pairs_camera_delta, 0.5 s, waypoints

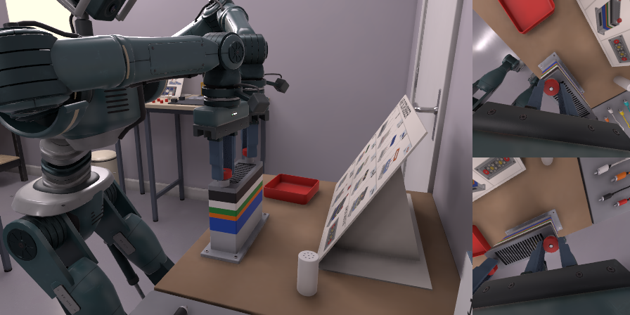R -24 23 672, 0 95 30, -52 26 -82, 27. L 28 -18 801, 1 95 30, 30 29 -91, 27. Base. Camera 393, -1 -95 -30

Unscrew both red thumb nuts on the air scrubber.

R: position x=+3 y=+0 z=+0 rotation rx=-0.1 ry=-27.3 rz=-9.0 grip=-2 | L: position x=+0 y=-1 z=-1 rotation rx=-0.3 ry=-26.8 rz=-8.3 grip=-2 | base forward=+0 left=+0 turn_left=+0.0
